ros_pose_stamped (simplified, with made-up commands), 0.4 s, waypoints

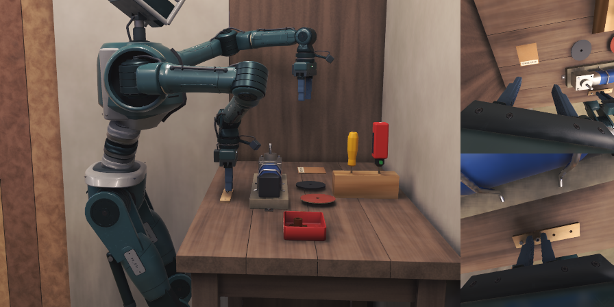R 297 -59 31, 0 1 -100, -10 -99 -1, 15. L 573 246 278, 0 -1 -100, -47 -88 0, 62. Base. Camera 261 -1748 448, 2 98 -18, 100 -2 0
right_pose: {position: {x: 0.2966, y: -0.0589, z: 0.0305}, orientation: {x: -0.999, y: 0.052, z: 0.000, w: 0.005}}
right_gripper: {position: 0.0150}
left_pose: {position: {x: 0.5732, y: 0.2461, z: 0.2777}, orientation: {x: 0.970, y: -0.242, z: 0.002, w: 0.002}}
left_gripper: {position: 0.0617}
base: {forward: 0.0000, left: 0.0000, turn_left: 0.000}

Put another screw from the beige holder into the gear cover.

right_pose: {position: {x: 0.2967, y: -0.0588, z: 0.0219}, orientation: {x: -0.999, y: 0.052, z: 0.000, w: 0.005}}
left_pose: {position: {x: 0.5733, y: 0.2461, z: 0.2778}, orientation: {x: 0.970, y: -0.242, z: 0.002, w: 0.002}}
base: {forward: 0.0001, left: 0.0000, turn_left: 0.000}
